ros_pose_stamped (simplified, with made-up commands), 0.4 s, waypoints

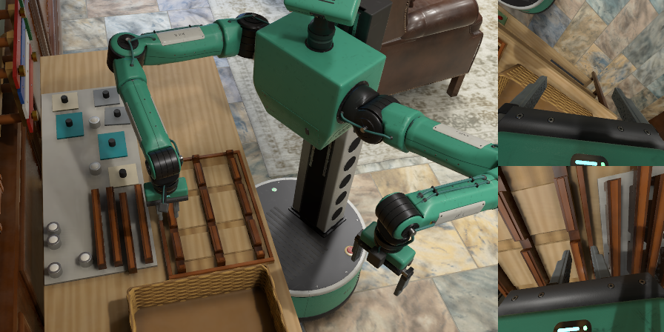R 595 -22 871, -1 0 -100, 86 -51 -1, 32. L 438 538 1059, 0 0 -100, 0 100 0, 110. Base. Camera 1190 824 2195, -49 -46 -74, -72 70 5
right_pose: {position: {x: 0.5946, y: -0.0225, z: 0.8710}, orientation: {x: -0.869, y: -0.496, z: 0.004, w: 0.001}}
right_gripper: {position: 0.0325}
left_pose: {position: {x: 0.4380, y: 0.5380, z: 1.0594}, orientation: {x: 0.000, y: -1.000, z: 0.000, w: 0.001}}
left_gripper: {position: 0.1100}
base: {forward: 0.0000, left: 0.0000, turn_left: 0.000}

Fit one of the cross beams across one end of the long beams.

right_pose: {position: {x: 0.6660, y: -0.0313, z: 0.8527}, orientation: {x: -0.869, y: -0.495, z: 0.002, w: -0.001}}
left_pose: {position: {x: 0.4379, y: 0.5381, z: 1.0592}, orientation: {x: 0.000, y: -1.000, z: 0.000, w: 0.000}}
base: {forward: 0.0000, left: 0.0001, turn_left: 0.000}
